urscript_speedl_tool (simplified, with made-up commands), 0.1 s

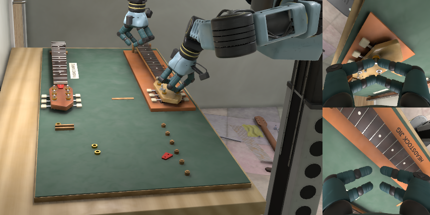R -63 472 1614, 0 100 0, 84 0 -54, 13, tips 19 -15 109, 19 15 109, -19 14 109, -19 -14 109. L 67 515 1329, -29 93 23, -64 -1 -77, 4, tips 19 10 109, 19 -11 109, -19 -6 107, -19 5 107. Base. Camera 574, 3 40 92, 100 -7 0

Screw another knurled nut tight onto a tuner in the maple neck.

right: speedl(in_tool([0.000, 0.000, 0.000, 0.00, 0.00, 0.00]), a=5)
right: rq_move(225)
right: set_thumb([0.000, 0.000, 0.000])
right: set_index([0.000, 0.000, 0.000])
right: set_middle([0.000, 0.000, 0.000])
right: set_ring([0.000, 0.000, 0.000])
left: speedl(in_tool([0.001, -0.049, -0.004, 0.78, 0.01, 2.05]), a=5)
left: rq_move(255)
left: set_thumb([0.000, 0.000, 0.000])
left: set_index([0.000, 0.000, 0.000])
left: set_middle([0.000, 0.000, 0.000])
left: set_ring([0.000, 0.000, 0.000])
set_base([0.000, 0.000, 0.00])
